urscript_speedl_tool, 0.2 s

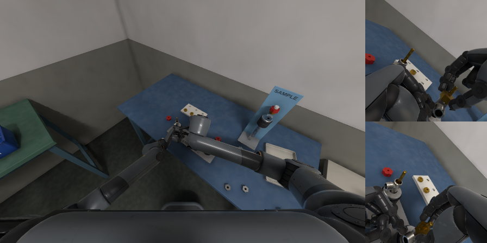R 57 572 388, 0 100 1, 7 -1 100, 22, tips 17 27 123, 25 66 125, 6 65 124, -14 43 56. L 21 610 379, 96 25 9, 9 0 -100, 0, tips 23 -44 81, 23 -47 124, 6 -44 75, -13 -40 67. Base. Head 0 52. Camera 695, 0 79 62, 100 0 0

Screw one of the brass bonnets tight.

speedl(in_tool([0.000, 0.000, 0.000, 0.00, 0.00, 0.00]), a=5) # right
rq_move(175) # right
set_thumb([-0.001, -0.020, 0.000]) # right
set_index([0.000, 0.019, 0.000]) # right
set_middle([0.000, 0.020, 0.000]) # right
set_ring([0.000, -0.005, 0.010]) # right
speedl(in_tool([0.000, 0.000, 0.000, 0.00, 0.00, 0.00]), a=5) # left
rq_move(255) # left
set_thumb([0.000, 0.000, 0.000]) # left
set_index([0.000, -0.003, 0.006]) # left
set_middle([0.000, 0.000, 0.000]) # left
set_ring([0.000, 0.000, 0.000]) # left
set_base([0.000, 0.000, 0.00])
set_head([0.00, 0.00])
